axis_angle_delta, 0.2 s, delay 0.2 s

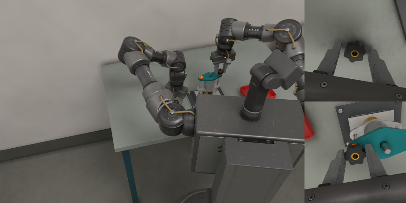R 528 49 194, 0 0 -100, -40 92 0, 34. L 449 265 20, 0 0 -100, -37 -93 0, 48. Base. Camera -578 223 1172, 66 11 -74, 12 -99 -4

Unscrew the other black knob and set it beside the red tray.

right position: 0.1 0.1 0.0; rotation: 0.00 0.00 1.00 11.5; gripper: 2.3
left position: 0.1 -0.1 2.0
base: 0.0 0.0 0.0
